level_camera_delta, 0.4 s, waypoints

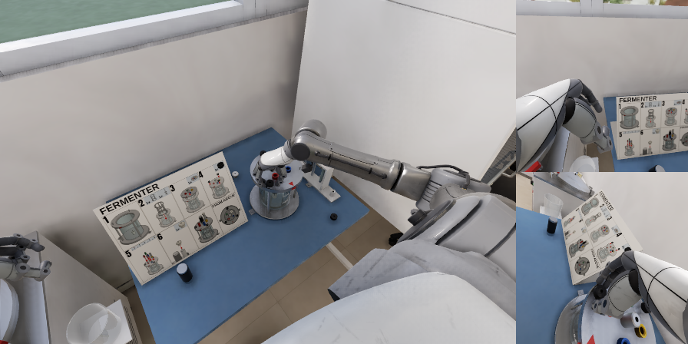R 43 651 535, 2 100 1, -99 2 14, 33, tips 15 27 134, 26 76 135, 7 75 135, -11 44 71. L -439 495 209, 39 82 41, 72 0 -70, 18, tips 16 -27 122, 18 -75 123, 7 -47 80, -11 -43 71. Base. Head -34 48. Camera 1618, 0 74 67, 100 0 0

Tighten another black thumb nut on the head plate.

R499499502498404502487t501506500i500493500m500493500r500500499 L499500500500500500499t500500500i500500500m500500500r500499500 B500500500 E500500
